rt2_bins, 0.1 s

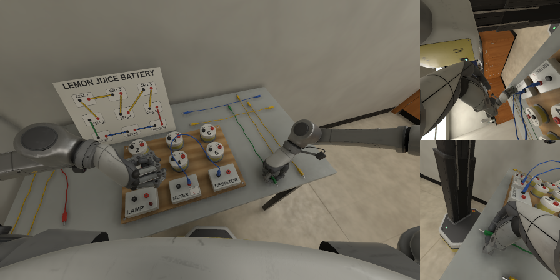R 373 -255 3, -29 -11 -95, -35 94 0, 5, tips 17 35 122, 19 65 123, 7 47 80, -11 43 71. L 311 142 241, 54 -68 -50, 78 63 0, 11, tips 16 -31 123, 18 -70 123, 7 -47 80, -11 -43 71. Base. Camera 126 3 616, 59 2 -81, 4 -100 0

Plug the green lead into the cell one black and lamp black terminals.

0 128 128 128 128 128 128 255 128 130 128 129 126 128 128 128 128 128 128 128 128 128 128 128 128 128 228 128 128 128 128 128 128 128 128 128 128 128 128 128 128 128
